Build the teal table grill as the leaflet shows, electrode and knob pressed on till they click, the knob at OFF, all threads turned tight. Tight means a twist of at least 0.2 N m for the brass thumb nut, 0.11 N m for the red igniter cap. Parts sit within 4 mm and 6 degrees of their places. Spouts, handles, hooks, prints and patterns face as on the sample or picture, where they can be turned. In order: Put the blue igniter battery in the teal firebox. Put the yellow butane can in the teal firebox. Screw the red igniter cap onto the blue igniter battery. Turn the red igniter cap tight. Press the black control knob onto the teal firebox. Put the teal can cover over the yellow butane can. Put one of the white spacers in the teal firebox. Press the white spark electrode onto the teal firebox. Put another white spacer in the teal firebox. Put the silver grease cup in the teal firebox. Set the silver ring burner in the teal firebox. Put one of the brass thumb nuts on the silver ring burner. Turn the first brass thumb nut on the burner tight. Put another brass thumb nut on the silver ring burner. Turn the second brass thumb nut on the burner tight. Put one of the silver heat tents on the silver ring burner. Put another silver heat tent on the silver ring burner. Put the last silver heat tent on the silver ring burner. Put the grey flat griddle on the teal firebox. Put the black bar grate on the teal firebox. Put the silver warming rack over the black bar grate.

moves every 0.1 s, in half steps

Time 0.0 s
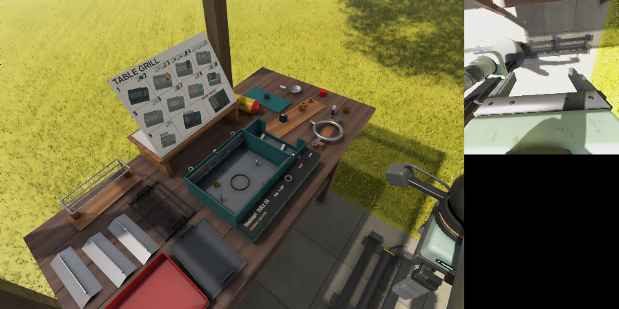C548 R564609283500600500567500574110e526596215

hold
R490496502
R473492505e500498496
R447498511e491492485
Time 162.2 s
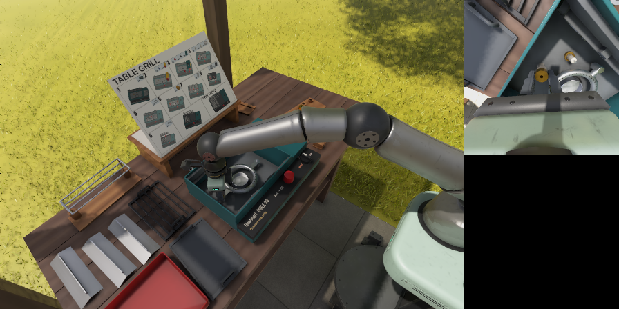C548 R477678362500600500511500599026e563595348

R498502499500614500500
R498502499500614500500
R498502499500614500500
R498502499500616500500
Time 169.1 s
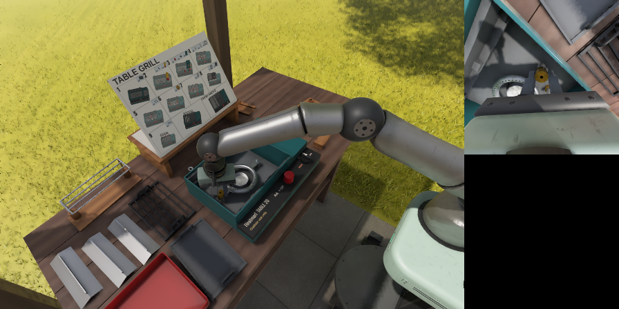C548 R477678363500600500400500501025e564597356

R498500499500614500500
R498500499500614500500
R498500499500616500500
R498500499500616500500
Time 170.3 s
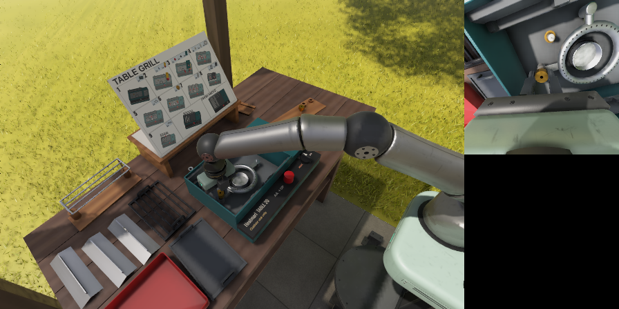C548 R477678362500600500586500550025e562596342

R497502501502616501500
R497502501500616500500
R497502501500614500500
R497502501500614500500
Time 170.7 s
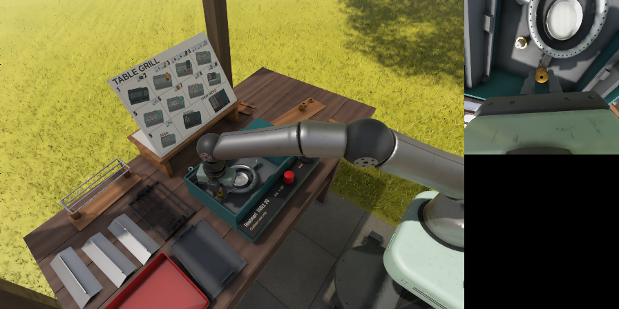C548 R477678362500600500594500466025e561596338

R499502502500614500500
R499502502501614498500
R499502502501614498500
R499502502500614500500
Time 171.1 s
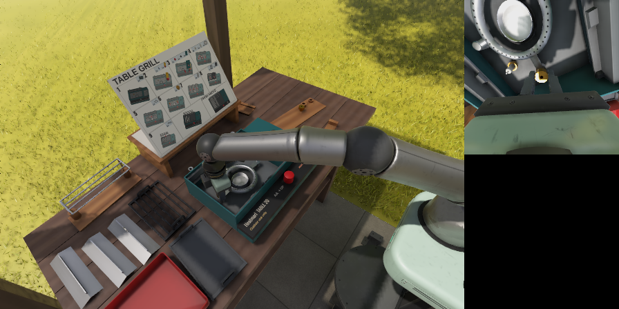C548 R477678362500600500535500406025e560598334

R500502500500614500500
R500502500500612500500e495514473
R500502500500576500500
R500500500501530498500
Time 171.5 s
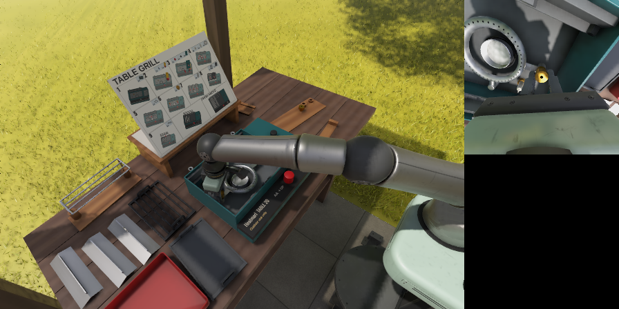C548 R477678362500600500470500405025e559600329

hold
hold
R500500500500500500510
R500500500500500500509
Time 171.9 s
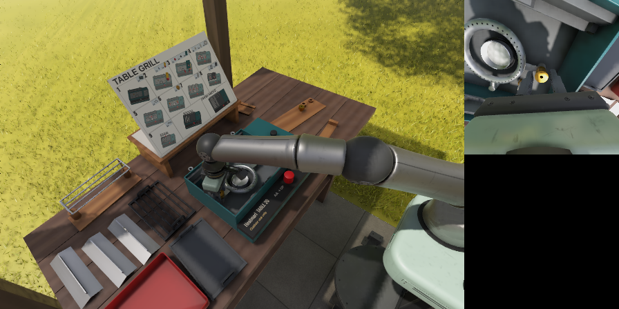C548 R477678362500600500469500405035e558600329

R500502500500496500500
R500502500500460500500
R500500500502416501500
R500498500502392501500
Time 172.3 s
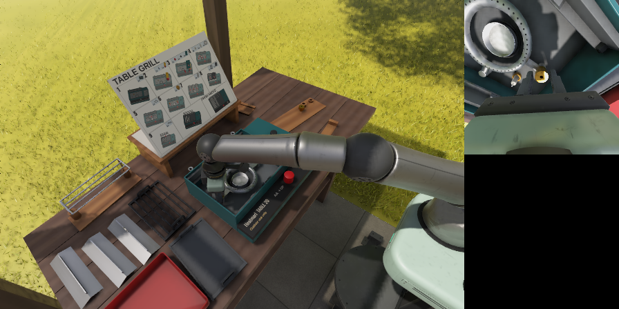C548 R477678362500600500511500401034e559599330

R500500500500386500500
R500500500498386499500
R500500500500386500500
R500500500500386500500
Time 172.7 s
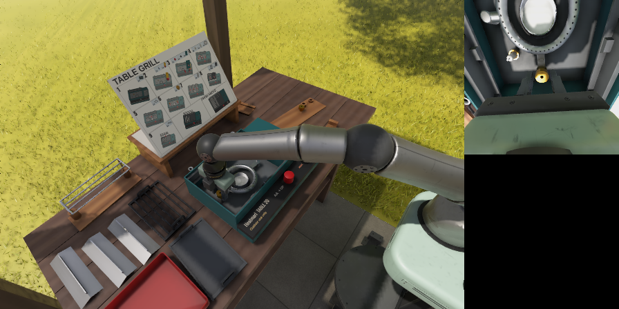C548 R477679362500600500583500444034e560597335

R500500500500386500500
R500500500500384500500
R500500500500384500500
R499500502500386500500
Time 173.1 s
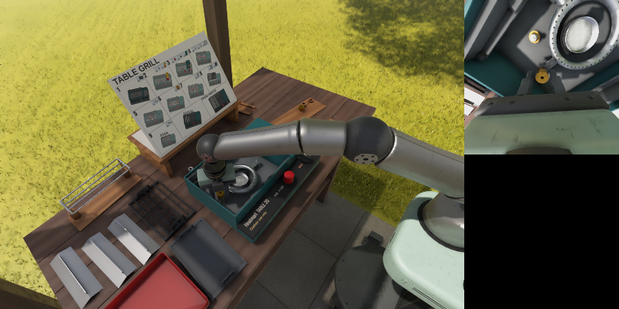C548 R477679362500600500596500528034e561596340

R500500500500386500500
R500500500500386500500
R500500500500386500500
R500500500500386500500
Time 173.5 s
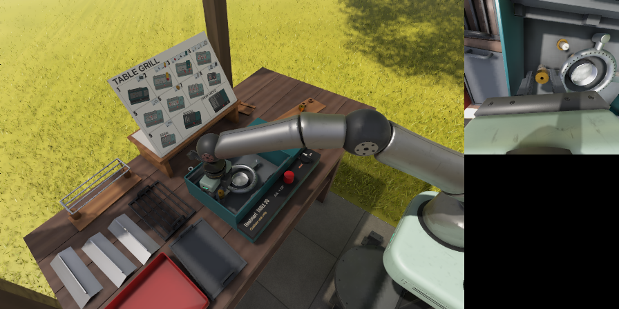C548 R476679362500600500541500591034e562596345

R502500501500386500500
R502500501500386500500
R500500500500386500500
R500500500501386498500
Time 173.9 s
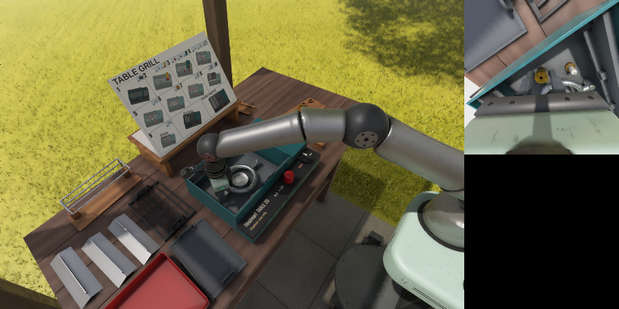C548 R477678362500600500457500590034e563596350

R500500500500384500500
R500500500500386500500
R500500500500386500500e501502513
R498500499500386500500
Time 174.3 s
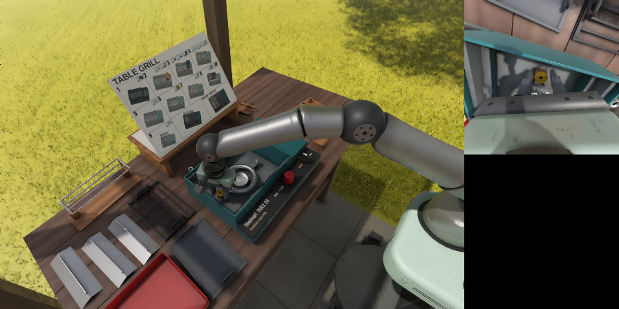C548 R477678362500600500403500525034e564597354

R500500500500386500500
R502502501500384500500
R501502498500384500500
R500500500500386500500
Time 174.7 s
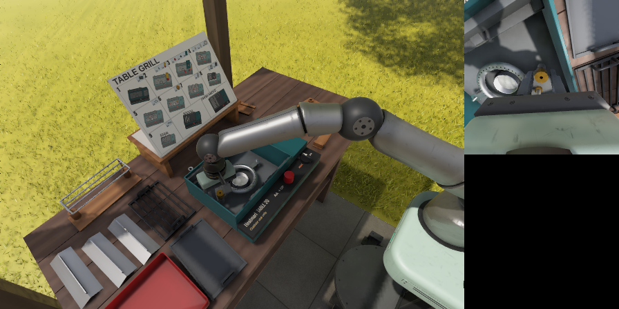C548 R477679362500600500419500442034e564598358

R500500500500386500500
R500500500500386500500
R500500500500390500500
R499500502500424500500
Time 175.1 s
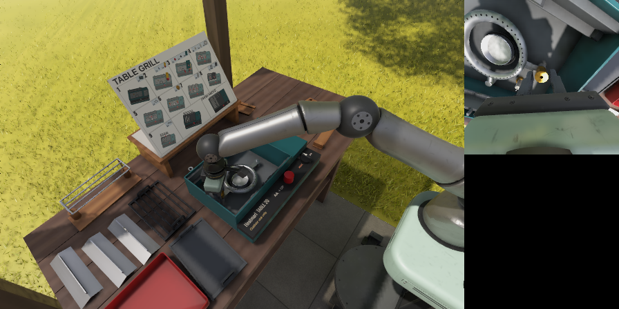C548 R477679362500600501487501401034e565600362

R500500500498470499500
hold
hold
R500500500500500500466
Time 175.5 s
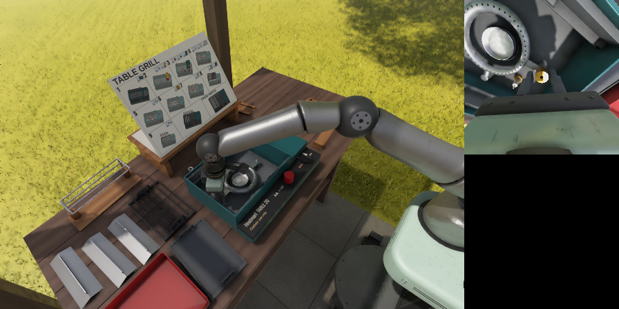C548 R477679362500600500493500400034e565600363

hold
hold
hold
R500500500500504500500
R500500500500540500500
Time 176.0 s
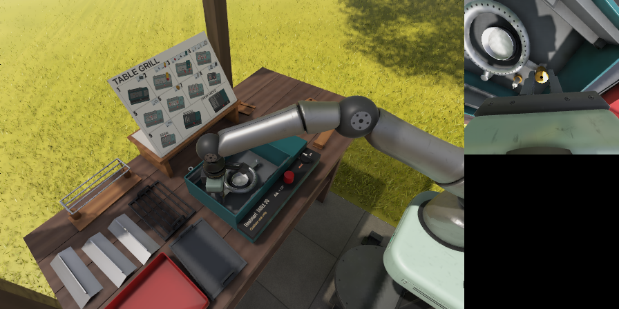C548 R477679362500600500492500400026e565600363

R500500500502586501500
R500500500502610501500
R500500500500612500500
R500500500500614500500
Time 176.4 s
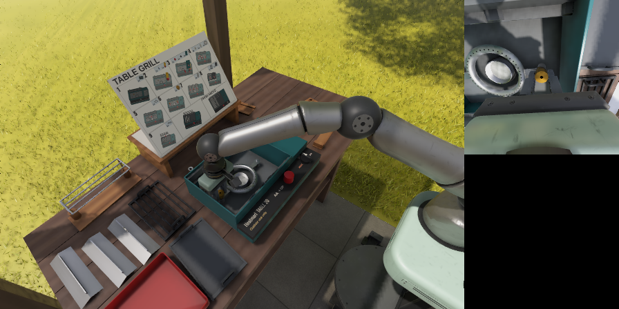C548 R477679362500600500427500431026e564598359

R498500499500614500500
R498500499500614500500
R498500499500616500500
R498500499500616500500
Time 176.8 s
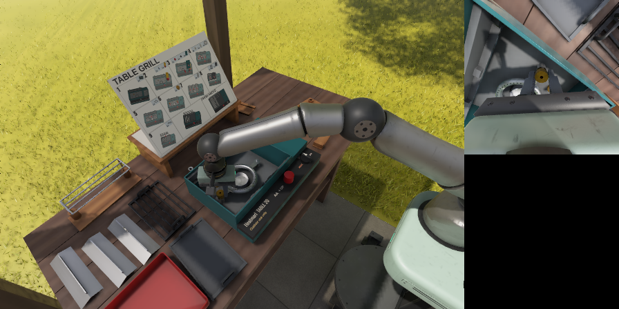C548 R477679363500600500401500512026e564596355

R498500499501614498500
R498500499501614498500
R496500498500614500500
R496500498500614500500
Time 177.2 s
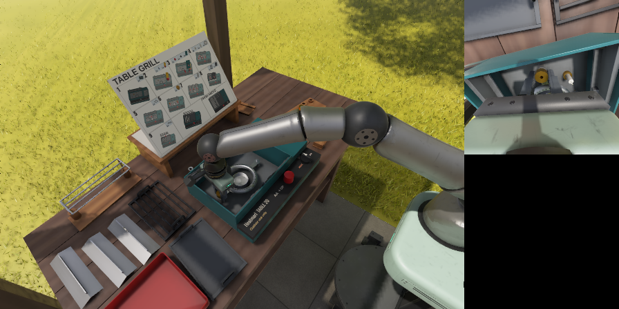C548 R477679362500600500445500583026e563596350

R496500498500616500500
R496500498500616500500
R496500500500614500500
R496500500500614500500
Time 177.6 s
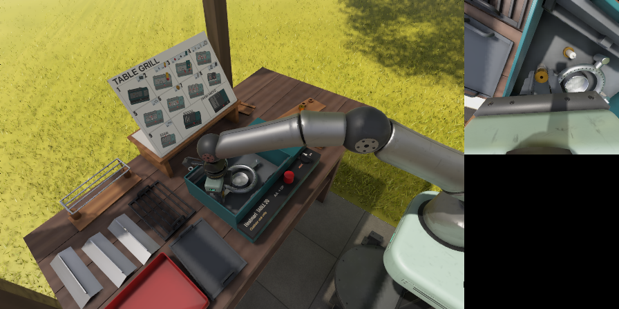C548 R477679362500600500528500596026e562595345

R496500500502614501500
R497500501502614501500
R497500501502614501500
R497500501502614501500
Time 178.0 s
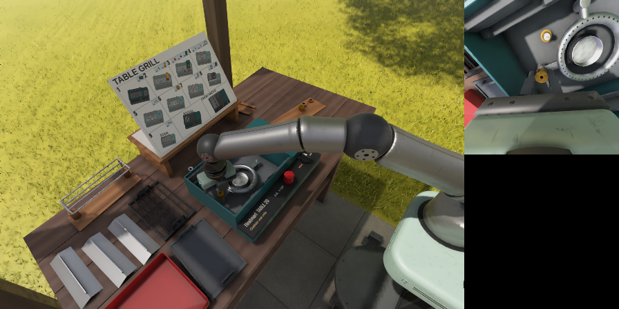C548 R477679362500600500591500540026e561596341

R497500501502614501500
R497500501500616500500
R497500501500614500500
R499500502501614498500
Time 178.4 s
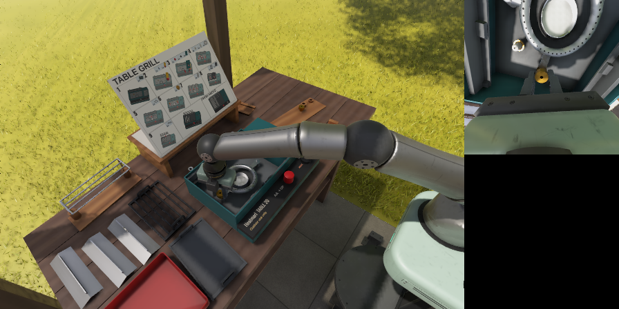C548 R477679362500600499590500456026e560597336

R499500502501616498500
R499500502501614498500
R499500502500614500500
R500500500500614500500
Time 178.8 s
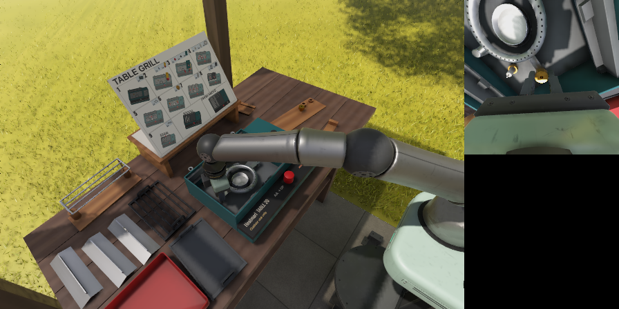C548 R477679362500600500524500403026e559598332

R500500500500612500500
R500500500500576500500
R500500500501530498500
hold
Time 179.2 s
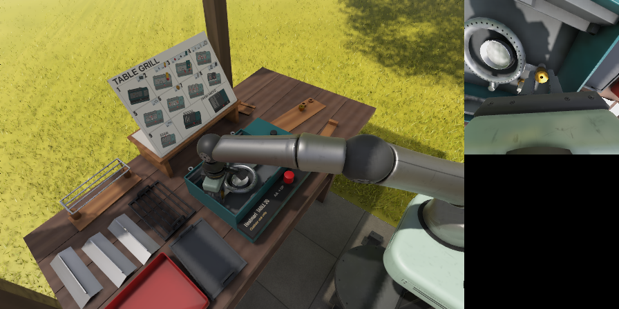C548 R477679362500600500469500405026e559600330

R500500500500500500500
hold
R500500500500500500510
R500500500500500500508
hold
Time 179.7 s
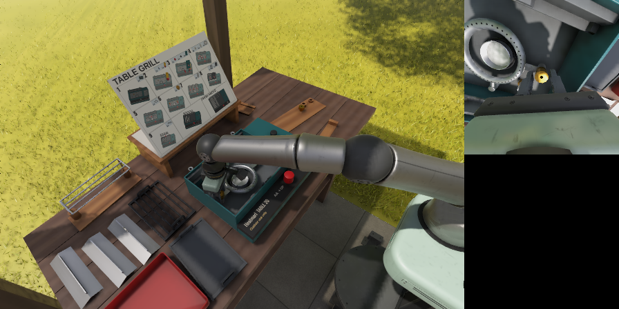C548 R477679362500600500469500405034e558600330

hold
R500500500500496500500
R500500500500460500500
R500500500500416500500
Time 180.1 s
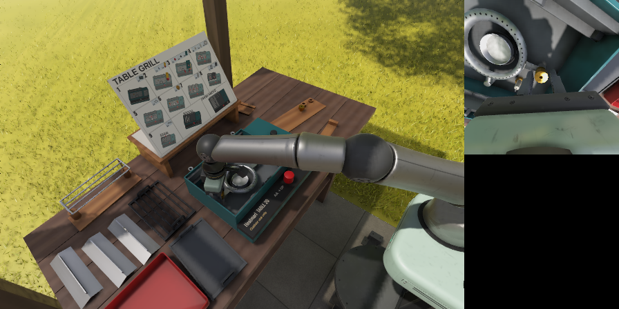C548 R477679362500600500490500400034e559600330

R500500500500392500500e504494511
R500500500500386500500
R500500500500384500500
R499500502500386500500
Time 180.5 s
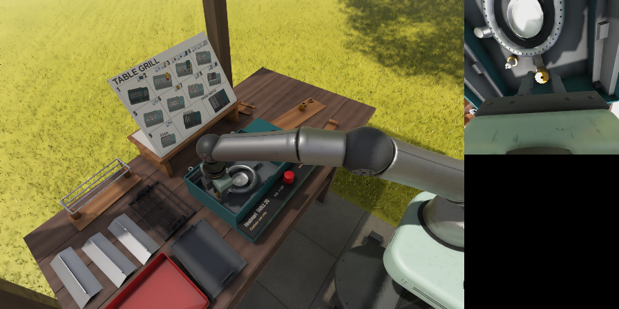C548 R477679362500600500569500428034e559598334

R500500500500386500500
R500500500500386500500
R500500500500386500500
R500500500500386500500
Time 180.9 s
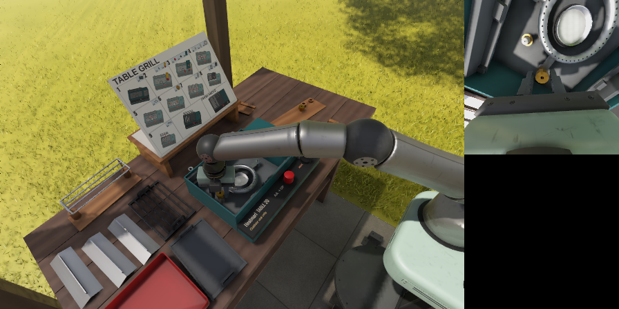C548 R477679362500600500600500506034e561597338

R500500500498386499500
R500500500498386499500
R500500500500384500500
R500500500500384500500
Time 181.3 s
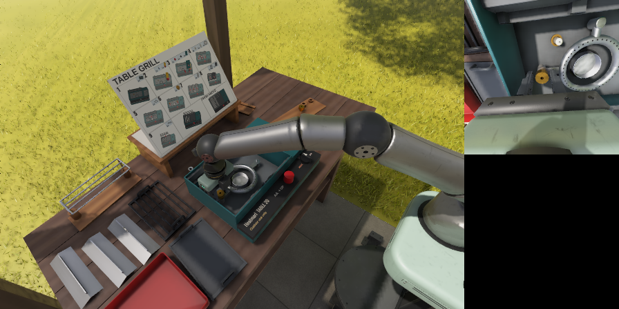C548 R477679362500600500559500580034e562596343

R500500500500386500500
R500500500500386500500
R501500498500386500500
R502500501500386500500
